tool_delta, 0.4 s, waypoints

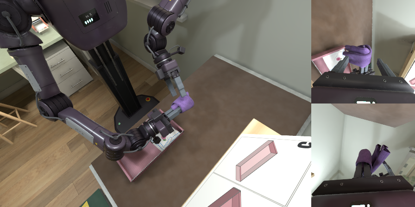R 26 497 284, 83 -6 55, -50 34 80, 4. L 22 468 333, 34 66 -67, 33 -75 -57, 87. Base. Camera 736, -12 84 53, 99 14 0

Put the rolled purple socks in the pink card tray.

R500500500500500500496 L504501528499500500500 B500500500
